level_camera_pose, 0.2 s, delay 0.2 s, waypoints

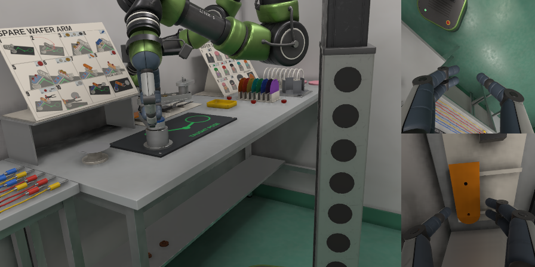R -299 349 1548, 0 100 0, 82 0 -57, 62, tips 0 -40 146, 12 39 147, -12 39 146. L -103 173 686, 0 100 1, 12 1 -99, 31, tips 0 25 145, 12 -24 146, -12 -24 146. Base. Camera 403, -2 30 95, 100 6 0
R425587637500600500582500443062t500500500i500500500m500500500 L474543422500600501512501401031t500500500i500500500m500500500 B500500500

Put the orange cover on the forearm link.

R425593637500600500582500443063 L474543421500600501510501401031m500499500
